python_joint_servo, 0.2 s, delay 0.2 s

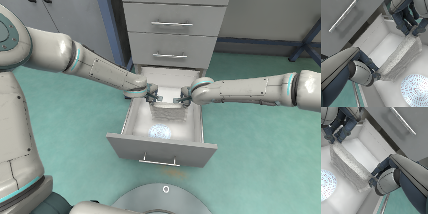R joints 123 20 43 102 -97 -39 86, 577 -12 247, 0 1 -100, 95 31 0, 2, tips 17 43 118, 21 61 122, 4 58 122, -12 57 120, -28 59 108. L joints 141 18 17 112 65 21 -93, 564 137 247, -1 0 -100, -99 14 1, 0, tips 15 -40 123, 21 -55 121, 4 -54 123, -12 -48 120, -27 -56 107. Torso joints 138. Camera 124 14 787, 61 12 -79, 19 -98 0
right.servo_j([2.143, 0.354, 0.754, 1.783, -1.687, -0.682, 1.500])
right.gripper.move(0.002)
right.move_thumb(0.017, 0.043, 0.118)
right.move_index(0.021, 0.061, 0.122)
right.move_middle(0.004, 0.058, 0.122)
right.move_ring(-0.012, 0.057, 0.120)
right.move_little(-0.028, 0.059, 0.108)
left.servo_j([2.453, 0.319, 0.304, 1.958, 1.136, 0.358, -1.632])
left.gripper.move(0.000)
left.move_thumb(0.015, -0.040, 0.123)
left.move_index(0.021, -0.055, 0.121)
left.move_middle(0.004, -0.054, 0.123)
left.move_ring(-0.012, -0.048, 0.120)
left.move_little(-0.027, -0.056, 0.107)
torso.move(0.138)

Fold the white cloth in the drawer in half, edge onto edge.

right.servo_j([2.022, 0.290, 0.751, 1.602, -1.675, -0.623, 1.409])
right.gripper.move(0.000)
right.move_thumb(0.016, 0.047, 0.117)
right.move_index(0.021, 0.058, 0.121)
right.move_middle(0.004, 0.057, 0.122)
right.move_ring(-0.012, 0.058, 0.120)
right.move_little(-0.027, 0.059, 0.108)
left.servo_j([2.308, 0.278, 0.305, 1.790, 1.165, 0.307, -1.651])
left.move_thumb(0.017, -0.057, 0.116)
left.move_index(0.020, -0.048, 0.119)
left.move_middle(0.004, -0.049, 0.121)
left.move_little(-0.027, -0.057, 0.108)
torso.move(0.137)
